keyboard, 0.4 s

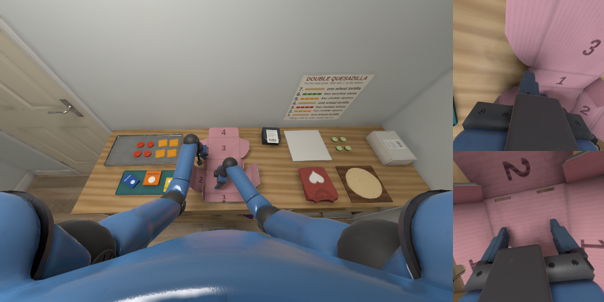R -58 891 361, -34 94 0, -1 0 100, 83. L -140 825 491, 17 97 17, 99 -17 2, 0. Base. Head 0 57. Camera 910, 0 84 55, 100 0 0

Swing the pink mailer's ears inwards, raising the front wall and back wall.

L> r12 s39 i5 q1
